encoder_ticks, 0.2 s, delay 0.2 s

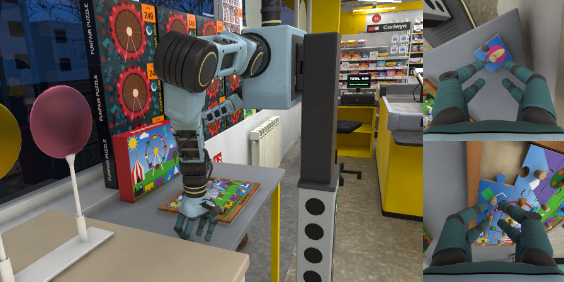R joints 47 29 -84 93 -117 70 50, 372 -46 57, -12 19 -97, -97 -22 7, 15, tips 19 -16 131, 19 15 131, -19 15 131, -19 -16 131. L joints 26 94 -97 131 -153 39 136, 169 349 52, 4 -2 -100, 38 92 0, 32, tips 18 24 131, 19 -24 131, -19 -24 131, -19 24 131. Torso joints 800. Base. Camera -210 1012 518, 42 -87 -25, -90 -42 -5
2580,2383,1098,3103,715,2843,2619,15,19,-16,131,19,15,131,-19,15,131,-19,-16,131,2342,3119,947,3536,307,2488,3592,32,18,24,131,19,-24,131,-19,-24,131,-19,24,131,800,0,0,2048

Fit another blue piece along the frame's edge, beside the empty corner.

2568,2372,1101,3062,739,2826,2583,3,19,-10,131,19,9,131,-19,7,131,-19,-8,131,2342,3119,947,3535,307,2488,3592,32,18,25,131,19,-24,131,-19,-24,131,-19,24,131,800,0,0,2048
